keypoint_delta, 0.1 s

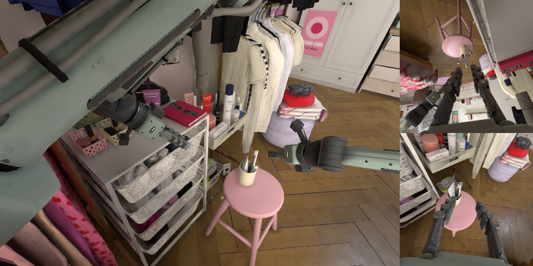R 274 456 467, -2 70 71, 100 1 2, 50. L -57 376 444, 57 75 33, -51 0 86, 24. Head 26 38. Camera 1151, 0 62 79, 100 0 0

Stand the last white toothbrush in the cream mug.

R506486491500502498500502498 L500500500500500500500500500 E500500
